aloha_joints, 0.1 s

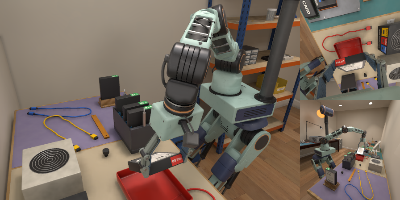R joints -34 54 26 49 -29 88 135, 509 405 172, 4 -19 -98, 99 16 1, 101. Torso joints 311. Base. Camera 696 808 569, -30 -84 -44, -94 33 1
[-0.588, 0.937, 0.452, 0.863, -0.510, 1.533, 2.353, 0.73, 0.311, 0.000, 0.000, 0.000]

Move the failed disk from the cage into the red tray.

[-0.545, 0.897, 0.445, 0.991, -0.508, 1.457, 2.362, 0.66, 0.311, 0.000, 0.000, 0.000]
